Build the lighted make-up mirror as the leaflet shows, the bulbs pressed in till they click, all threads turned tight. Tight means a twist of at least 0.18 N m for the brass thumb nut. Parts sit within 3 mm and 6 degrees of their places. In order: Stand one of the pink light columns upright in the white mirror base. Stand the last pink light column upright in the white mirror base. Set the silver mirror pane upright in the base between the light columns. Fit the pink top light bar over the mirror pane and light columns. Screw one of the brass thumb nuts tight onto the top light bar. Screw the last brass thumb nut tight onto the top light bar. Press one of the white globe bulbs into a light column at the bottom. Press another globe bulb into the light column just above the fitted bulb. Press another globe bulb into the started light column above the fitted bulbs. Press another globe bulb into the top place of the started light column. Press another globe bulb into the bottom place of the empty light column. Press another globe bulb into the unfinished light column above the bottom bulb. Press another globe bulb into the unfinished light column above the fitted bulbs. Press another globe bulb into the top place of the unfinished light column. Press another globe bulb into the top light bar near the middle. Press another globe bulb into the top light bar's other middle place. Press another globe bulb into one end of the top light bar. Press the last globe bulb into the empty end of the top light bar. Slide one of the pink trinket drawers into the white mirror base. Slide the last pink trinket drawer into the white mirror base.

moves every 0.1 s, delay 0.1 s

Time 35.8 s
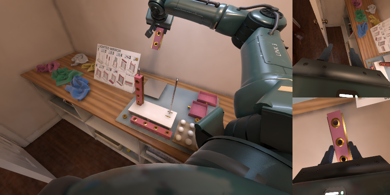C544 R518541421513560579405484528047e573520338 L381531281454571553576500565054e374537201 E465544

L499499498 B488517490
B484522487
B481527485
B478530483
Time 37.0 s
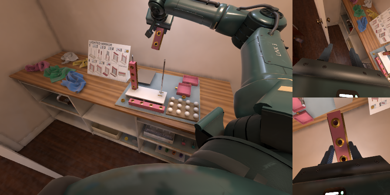C544 R518541421513560579405484528047e573520338 L381531281454571553576500565054e373537202 E465544

B482526485
B484522487
B487517490
B491512493
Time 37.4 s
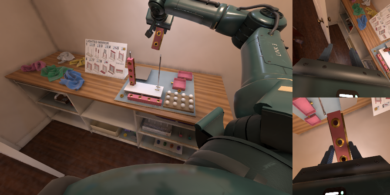C544 R518541421513560579405484528047e574520338 L381531281454571553576500565054e374537202 E465544

B495507496
hold
hold
hold
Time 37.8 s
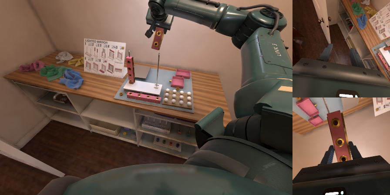C544 R518541421513560579405484528047e574520338 L381531281454571553576500565054e374537202 E465544

hold
hold
R503504505
R506509510
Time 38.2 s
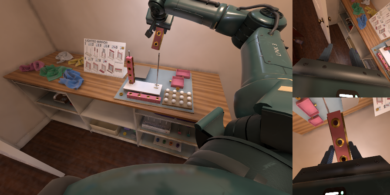C544 R518541421513560579405484528047e574520338 L381531281454571553576500565054e374537202 E465544

R507511510
R506508507
R504504503
R501501501
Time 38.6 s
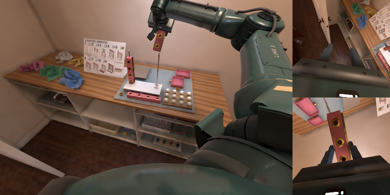C544 R520545425513560579405484528047e574522338 L381531281454571553576500565054e374537202 E465544

hold
R500499500
hold
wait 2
R506500506
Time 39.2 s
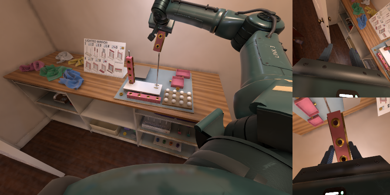C544 R520546425513560579405484528047e574522338 L381531281454571553576500565054e374537202 E465544

R512500512
R514502514
R512504511
R505508505500499500500
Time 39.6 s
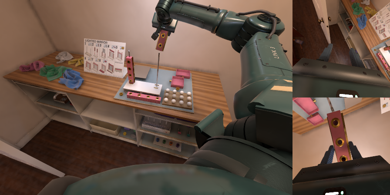C544 R525546429513560579405484528047e575523338 L381531281454571553576500565054e374537202 E465544

R499511499
R498510498500500500500
R498507498
hold
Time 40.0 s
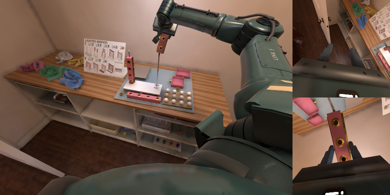C544 R526550430512560579405484527047e576525338 L381531281454571553576500565054e374537202 E465544

hold
R499501499
R498499498
R497498497
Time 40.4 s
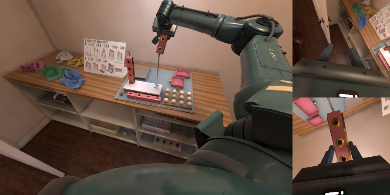C544 R525551430512561579405484527047e576525338 L381531281454571553576500565054e374537202 E465544

R496497496501500499500
R493498493505500494500
R490499490510500490500e497498501
R489501489512500488500e496497501
